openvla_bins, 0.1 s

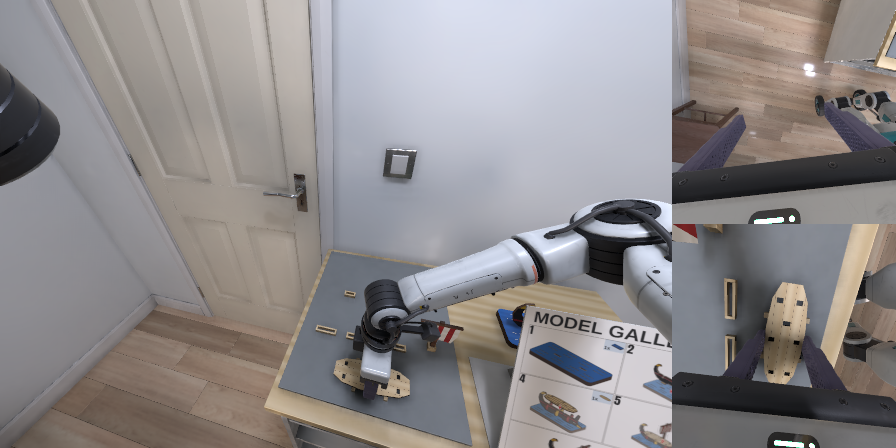R 79 340 502, 0 82 57, -25 55 -80, 59. L -527 119 220, 0 82 57, 99 -6 9, 128. Base. Camera 592, 0 -82 -57

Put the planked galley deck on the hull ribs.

128 124 125 128 128 128 94 128 128 128 128 128 128 255 128 128 128
